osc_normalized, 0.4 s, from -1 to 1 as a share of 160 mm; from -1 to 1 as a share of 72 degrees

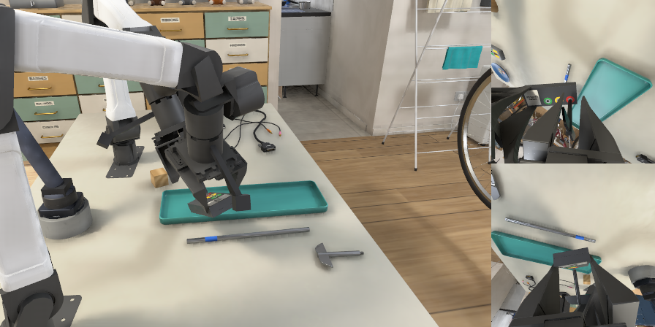R 326 -112 120, -3 39 -92, -86 -48 -17, 54. L 235 -18 120, 37 -31 -88, -13 92 -38, 31. Camera 334 -670 477, 6 89 -46, 100 -7 0

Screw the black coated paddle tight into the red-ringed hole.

[0.013, 0.007, 0.003, 0.005, -0.005, 0.000, -0.16, -0.017, 0.047, -0.022, 0.045, -0.024, -0.098, 1.00]
